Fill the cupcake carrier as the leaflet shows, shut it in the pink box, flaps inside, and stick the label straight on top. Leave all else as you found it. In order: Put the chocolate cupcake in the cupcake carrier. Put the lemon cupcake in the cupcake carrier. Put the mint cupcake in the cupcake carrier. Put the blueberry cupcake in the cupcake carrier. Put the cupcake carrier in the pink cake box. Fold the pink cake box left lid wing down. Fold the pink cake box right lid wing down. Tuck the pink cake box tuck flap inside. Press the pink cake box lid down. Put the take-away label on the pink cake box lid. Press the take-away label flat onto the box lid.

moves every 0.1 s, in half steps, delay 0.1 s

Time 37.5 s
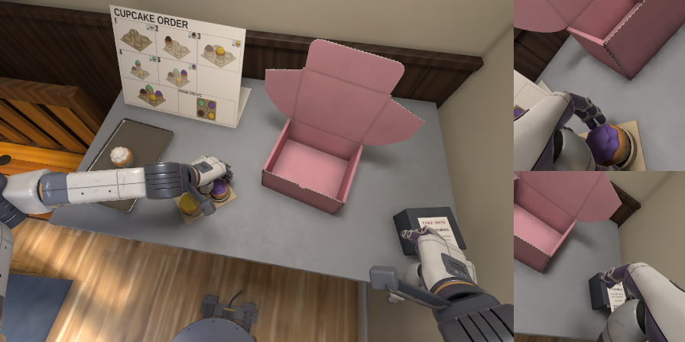C563 R565616264500600500549500587096t515488623i523606624m506606625r490540566l479539560e593605180 L473658322500600500437500423065t515495624i524414625m506414625r490458558l479460553e374609291

L462436507500514500500t500499500r500500504
L436464512500526500500r500500504l500500502
L428490516500534500500l501500502
L443502516498536499500
L467508511498532499500r500500502l501500502
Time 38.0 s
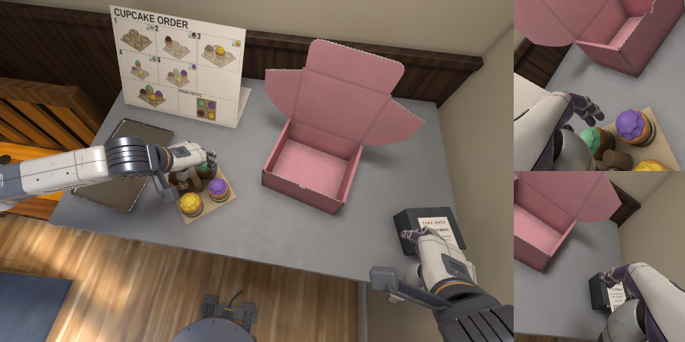C563 R565616264500600500549500587096t515488623i523606624m506606625r490540566l479539560e593605180 L459650325500600500421500439066t515494624i524413625m506413625r490459564l479461558e362602285

L488506507500526500500l500500502
Lr500501501
L499500502500504500500
hold
L500500500
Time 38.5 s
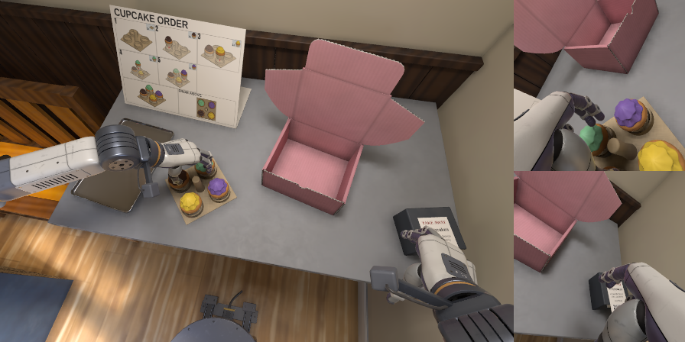C563 R565616264500600500549500587096t515488623i523606624m506606625r490540566l479539560e593605180 L458650326500600500414500449066t515494624i524413625m506413625r490460566l479461559e360601284

Lt500495500i500505500m500505500
L501502498
L500504500t500495500i500505500m500505500
L500504500t500496500i500505500m500505500
L500504500t500496500i500505500m500505500
L500512500t500496500i500505500m500505500
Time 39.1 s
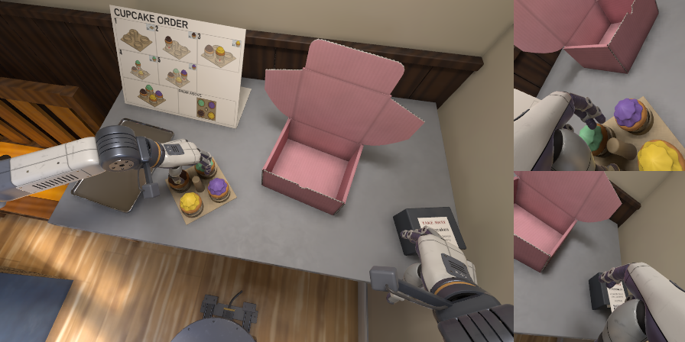C563 R565616264500600500549500587096t515488623i523606624m506606625r490540566l479539560e593605180 L458651326500600500414500449052t515488624i524420625m506420625r490460566l479461559e360602284

L500520500500502500500t500496500i500505500m500505500
L500532500t500496500i500505500m500504500
L500538500t500496500i500505500m500504500
L500534500t500496500i500505500m500504500
L500526500t500496500i500506500m500504500
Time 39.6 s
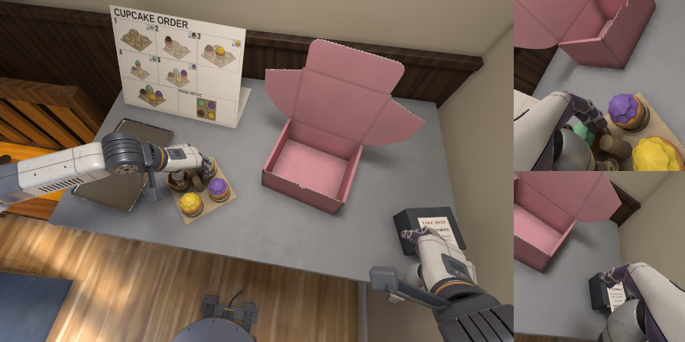C563 R565616264500600500549500587096t515488623i523606624m506606625r490540566l479539560e593605180 L458658326500600500414500449039t515482624i524428626m506427625r490460566l479461559e360604283

L500514500t500496500i500506500m500504500
Lt500495500i500506500m500504500
Lt500495500i500506500m500504500
Lt500495500i500506500m500504500
Lt500495500i500506500m500504500
